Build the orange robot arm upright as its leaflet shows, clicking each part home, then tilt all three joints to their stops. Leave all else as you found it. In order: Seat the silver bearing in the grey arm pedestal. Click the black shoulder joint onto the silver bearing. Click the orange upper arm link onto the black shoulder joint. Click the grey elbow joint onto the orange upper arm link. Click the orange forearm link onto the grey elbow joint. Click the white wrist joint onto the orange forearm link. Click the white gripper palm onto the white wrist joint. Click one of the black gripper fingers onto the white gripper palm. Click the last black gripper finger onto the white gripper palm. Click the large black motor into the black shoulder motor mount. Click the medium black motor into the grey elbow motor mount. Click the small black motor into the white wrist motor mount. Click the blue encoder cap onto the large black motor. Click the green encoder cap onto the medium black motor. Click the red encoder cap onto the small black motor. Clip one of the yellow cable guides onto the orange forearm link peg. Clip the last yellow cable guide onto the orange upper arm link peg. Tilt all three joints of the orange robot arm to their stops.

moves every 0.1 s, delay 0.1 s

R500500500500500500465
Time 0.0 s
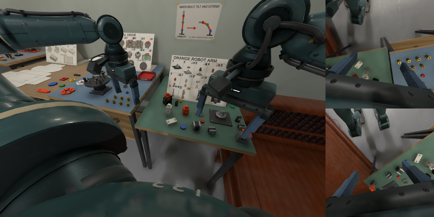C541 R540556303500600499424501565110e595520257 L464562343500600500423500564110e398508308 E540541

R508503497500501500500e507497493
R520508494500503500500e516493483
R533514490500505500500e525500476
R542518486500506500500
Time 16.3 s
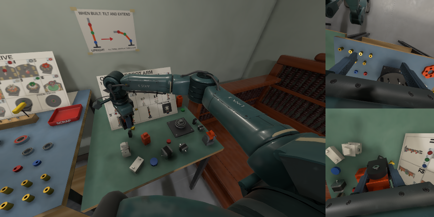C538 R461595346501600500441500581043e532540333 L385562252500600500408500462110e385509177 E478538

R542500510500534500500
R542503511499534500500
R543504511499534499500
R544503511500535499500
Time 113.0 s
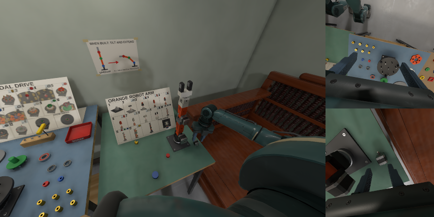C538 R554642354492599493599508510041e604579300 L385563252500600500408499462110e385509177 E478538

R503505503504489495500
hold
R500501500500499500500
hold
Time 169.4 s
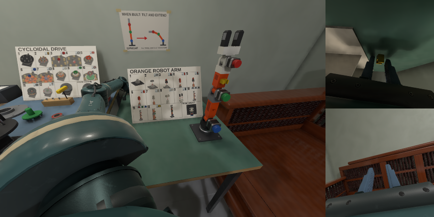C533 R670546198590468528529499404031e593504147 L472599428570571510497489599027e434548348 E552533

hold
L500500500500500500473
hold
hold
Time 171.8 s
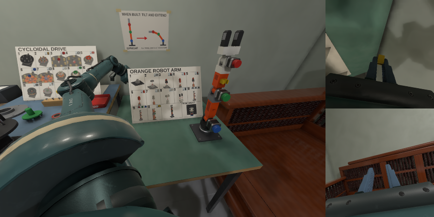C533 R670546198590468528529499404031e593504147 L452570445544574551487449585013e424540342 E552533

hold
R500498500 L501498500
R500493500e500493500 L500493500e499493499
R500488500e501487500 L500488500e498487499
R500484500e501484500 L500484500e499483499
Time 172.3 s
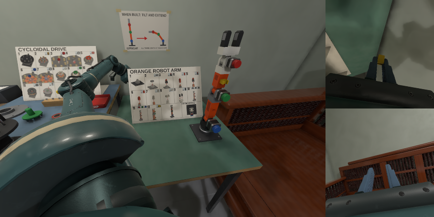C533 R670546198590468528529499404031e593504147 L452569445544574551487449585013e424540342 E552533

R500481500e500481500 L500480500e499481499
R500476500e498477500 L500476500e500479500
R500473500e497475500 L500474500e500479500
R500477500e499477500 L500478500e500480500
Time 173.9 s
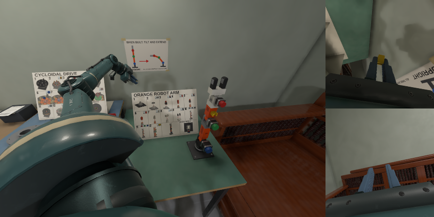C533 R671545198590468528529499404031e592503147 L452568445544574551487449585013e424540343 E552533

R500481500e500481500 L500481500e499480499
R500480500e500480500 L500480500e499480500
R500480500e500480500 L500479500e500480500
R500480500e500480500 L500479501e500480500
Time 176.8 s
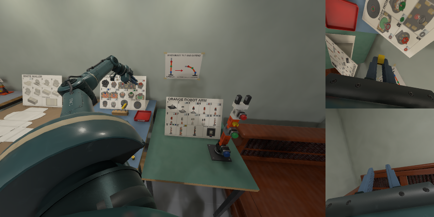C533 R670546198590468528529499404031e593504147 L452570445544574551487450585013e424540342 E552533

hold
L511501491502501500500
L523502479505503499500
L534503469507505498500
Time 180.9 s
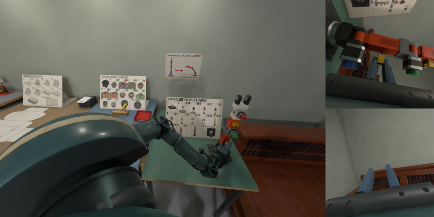C533 R670546198590468528529499404031e593504147 L594624353577500564500400499013e495580341 E552533

L504498504
L502499504
L501500504
L500500506
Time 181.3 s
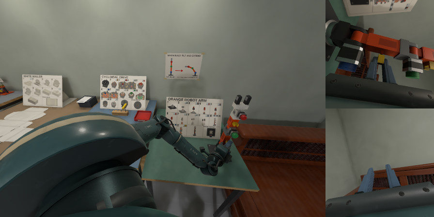C533 R670546198590468528529499404031e593504147 L595624354578500562499400500013e495580341 E552533

L500500507
L500500507
L501500509
L501500509
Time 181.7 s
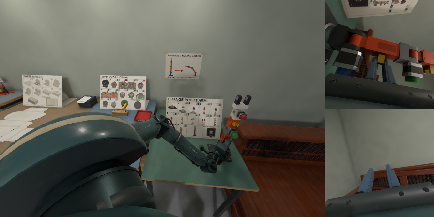C533 R670546198590468528529499404031e593504147 L596624357578500562499400500013e495579342 E552533

L501499511
L501499512
hold
L501500510
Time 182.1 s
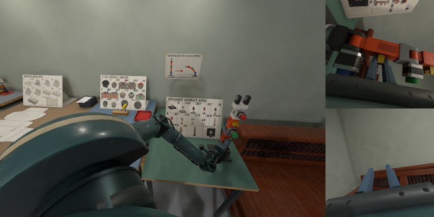C533 R670546198590467528529499404031e593504147 L596624358579500562499400501013e495579342 E552533

L501500505
L500500501
L500500500
hold
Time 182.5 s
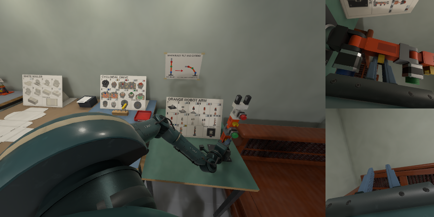C533 R670546198590468528529499404031e593504147 L595624357578500562499400500013e495579342 E552533

L500500500
hold
L500500500500500500512
hold
hold
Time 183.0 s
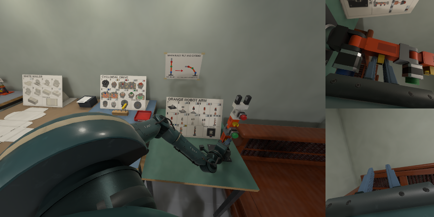C533 R670546198590468528529499404031e593504147 L596624357578500563499400500022e495579342 E552533

hold
L500500497
L499499485500500501500
L497498470501500503500e504501498
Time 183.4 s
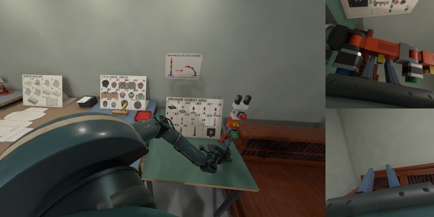C533 R670546198590468528529499404031e593504147 L595624356578500563499400500025e495579342 E552533

L496491459503499511500e507495500
L496481456504497519500e510489502
L497468467506496526500e514478506
L498458480508496532540e518467508
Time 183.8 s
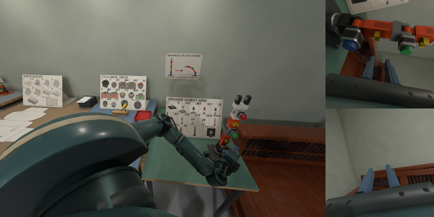C533 R670546198590468528529499404031e593504147 L594618339575513565520402496025e497577342 E552533

L499453492508496534540e520461506
L499449499508495534540e522457503
L499448503508495534539
L499446503508495535500
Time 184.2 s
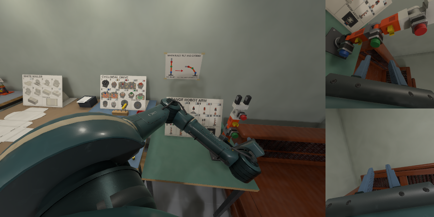C533 R670546198590468528529499404031e593504147 L593597336556538574566426488050e506561345 E552533

L498447505508495534500
L498449507508495533500
L499457517508495533500
L501469526507496530500
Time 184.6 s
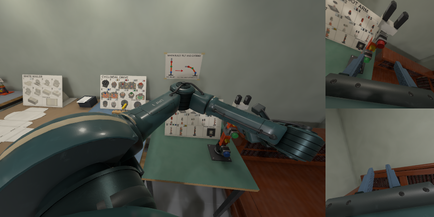C533 R670546198590468528529499404031e593504147 L592574339527550582595470488076e517542340 E552533

L502485529505497522500
L501499525503498512500
L501503515502499505500
hold
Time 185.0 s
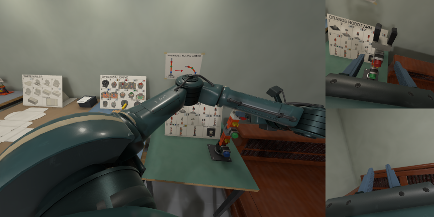C533 R670546198590468528529499404031e593504147 L593569351508549587600499492076e521535336 E552533

hold
hold
L501501512
L502501525500501500500
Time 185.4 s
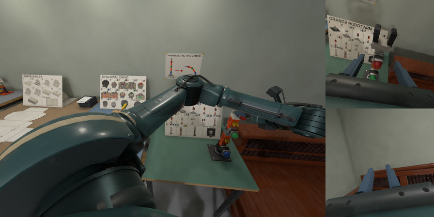C533 R670546198590468528529499404031e593504147 L593569351508549587600499491076e521535336 E552533

L502500529
L502499528
L502499521500501499500
L501500513
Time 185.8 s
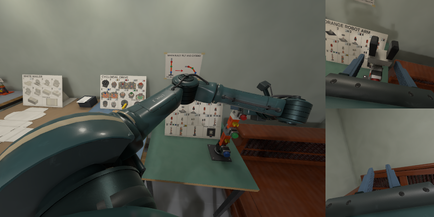C533 R670546198590468528529499404031e593504147 L594569364508549587600500491076e518535339 E552533

L500500506
L500500502
hold
L500500500500500500460
L500500500500500500460
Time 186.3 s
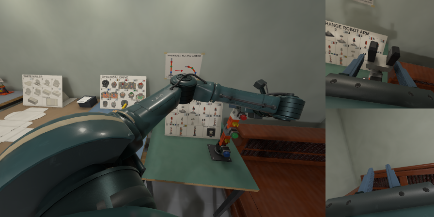C533 R670546198590468528529499404031e593504147 L594569366509549587599499490076e517535340 E552533

L500500500500500500460
L500500500500500500460
L500500499500500500460
L500500499500500500490
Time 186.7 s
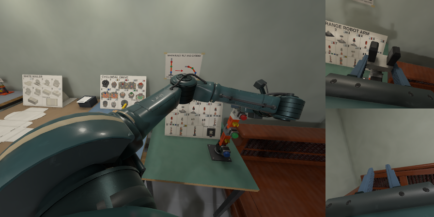C533 R670546198590468528529499404031e593504147 L594569366509549587599499490056e517535340 E552533

L500500500500500500490
L500500500500500500490
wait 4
L493500500499499496500
L485500500499499491500e482498513
L477501501498499487500
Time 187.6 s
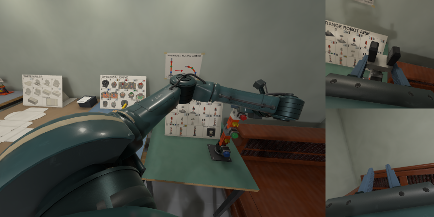C533 R670546198590468528529499404031e593504147 L593569366510549587599496490055e515535341 E552533

L472502502498499484500
L470504502498499482500
L471505502498499482500
L472506502498499483500
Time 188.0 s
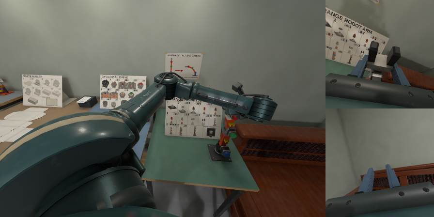C533 R670546198590468528529499404031e593504147 L582570367523547585595472490055e500537349 E552533

L472507502498499483500
L472508502498499483500
L472510502498499482500
L473511502498499482500
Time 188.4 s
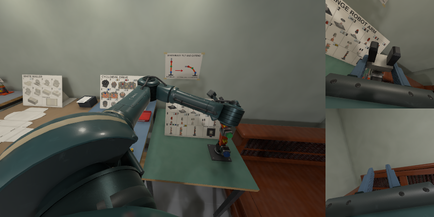C533 R670546198590468528529499404031e593504147 L570574368535541584584447491055e484542355 E552533

L474513502498500482500
L475514502498500482500
L476515501497499483500
L477517501497499483500
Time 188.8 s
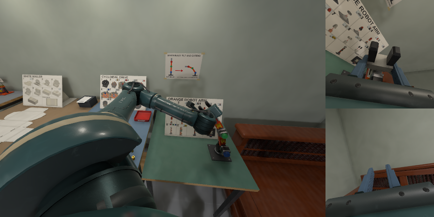C533 R670546198590468528529499404031e593504147 L559580369546532583565425492055e467549356 E552533

L478519501498500482500
L478520501498500483500
L480521502497500483500
L482522501497500483500e485508495
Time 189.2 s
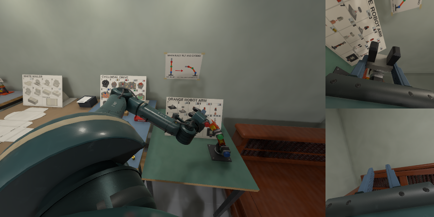C533 R670546198590468528529499404031e593504147 L549587370554520582542409494055e454554354 E552533

L482523501498500483500e489507496
L483524501497500483500
L485523501497500483500
L489519501498500487500
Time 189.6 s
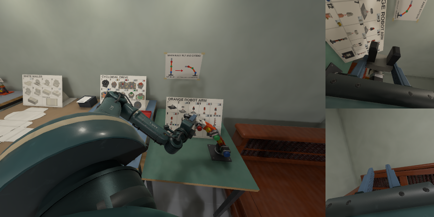C533 R670546198590468528529499404031e593504147 L542597371558507581516401497055e448558352 E552533

L493513500498500492500
L497509500498500495500
L499505500499500497500
L500503499
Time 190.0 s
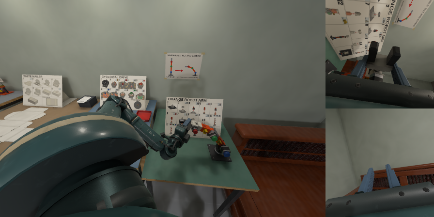C533 R670546198590468528529499404031e593504147 L538603371559499581500400499055e448561351 E552533

hold
L500501499499500501500
L500500499499500502500
hold
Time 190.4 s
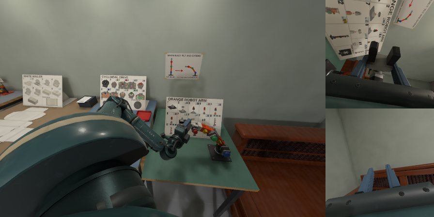C533 R670546198590468528529499404031e593504147 L538603371558498581499400499055e448562351 E552533

L500500500
hold
hold
L500500499499500501517
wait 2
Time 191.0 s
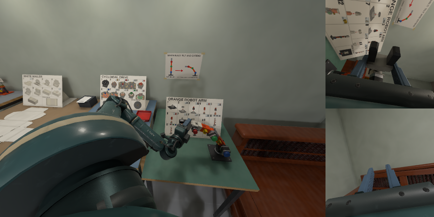C533 R670546198590468528529499404031e593504147 L538603371559500581500400499061e448561351 E552533

hold
L500500500500500500538
L499500494
L499500486
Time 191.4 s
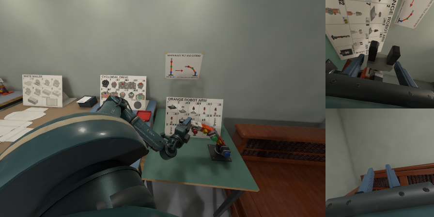C533 R670546198590468528529499404031e593504147 L538603371559500581501400500081e448561351 E552533

L498500478
L498499474
L498496472
L498492470
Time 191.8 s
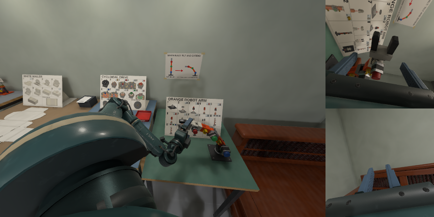C533 R670546198590468528529499404031e593504147 L537603362559500581501400500110e449564351 E552533

L497485468
L497480469e511504501
L498482475
L499487483
